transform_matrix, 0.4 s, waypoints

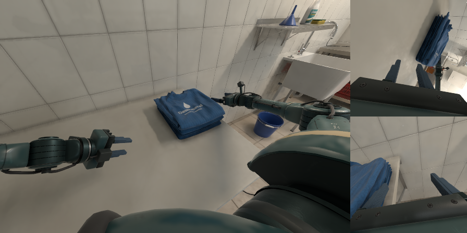R 587 -623 875, 94 4 -35, 4 -100 0, 110. L 442 -10 914, 26 -72 -64, 21 -61 77, 41. Base. Head -28 40. Camera 104 -40 1297, 68 -36 -64, -47 -88 0
right matrix: 0.347 0.043 0.937 0.587 0.014 -0.999 0.041 -0.623 0.938 -0.001 -0.347 0.875; gripper: 0.110
left matrix: 0.942 0.214 0.257 0.442 0.334 -0.605 -0.722 -0.010 0.002 0.767 -0.642 0.914; gripper: 0.041
base: 0.000 0.000 0.000
head: -0.489 0.698

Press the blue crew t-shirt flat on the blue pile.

right matrix: 0.348 0.035 0.937 0.587 0.010 -0.999 0.033 -0.612 0.938 -0.002 -0.348 0.876
left matrix: 0.942 0.215 0.257 0.442 0.335 -0.604 -0.723 -0.010 0.000 0.767 -0.641 0.914
